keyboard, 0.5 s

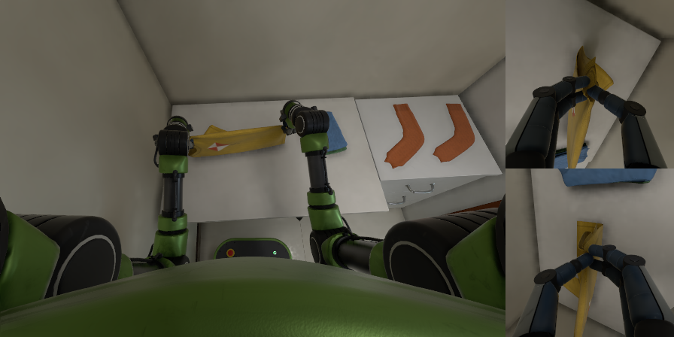R 128 699 492, -6 95 30, 36 30 -88, 0, tips 0 -4 140, 12 7 144, -12 5 144. L -245 700 429, -6 95 30, -25 -30 92, 0, tips 0 5 141, 12 -8 144, -12 -7 144. Base. Camera 1657, 0 91 40, 100 0 0

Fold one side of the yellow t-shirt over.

R> f2 s1 L> f2 s2
